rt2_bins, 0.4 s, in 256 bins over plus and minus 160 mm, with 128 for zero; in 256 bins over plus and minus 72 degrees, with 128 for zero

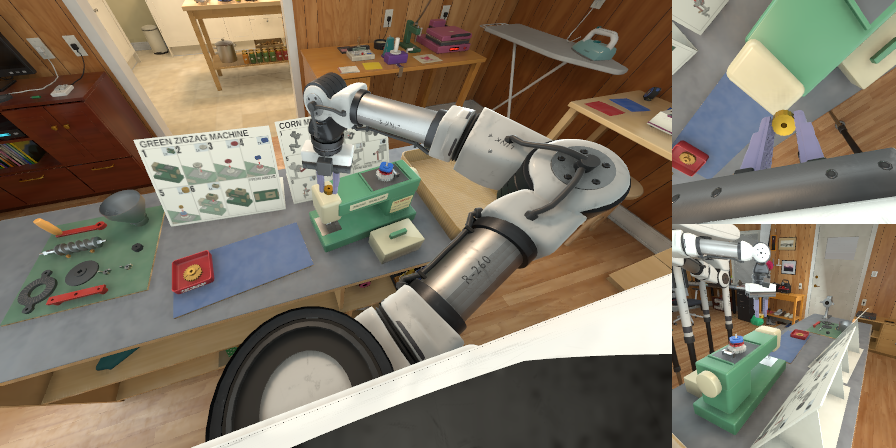R 655 -125 260, 0 1 -100, -44 -90 -1, 24. Base. Camera 241 -21 671, 57 -17 -80, -29 -96 0

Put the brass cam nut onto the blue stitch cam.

0 151 57 142 128 128 134 255 128 128 128
